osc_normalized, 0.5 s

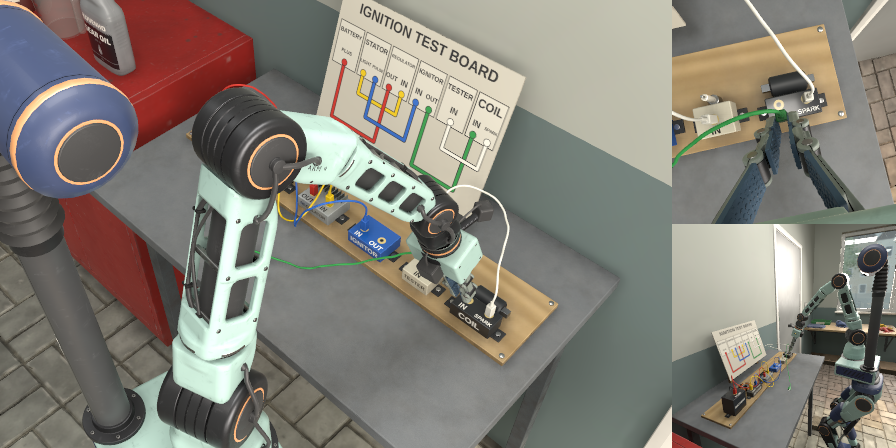R 500 43 109, 37 0 -93, 24 -97 10, 12. Base. Camera -112 -488 1123, 38 56 -74, 83 -55 0

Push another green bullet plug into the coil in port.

[0.071, -0.002, -0.036, 0.145, -0.086, -0.145, 1.00, 0.000, 0.000, 0.000]
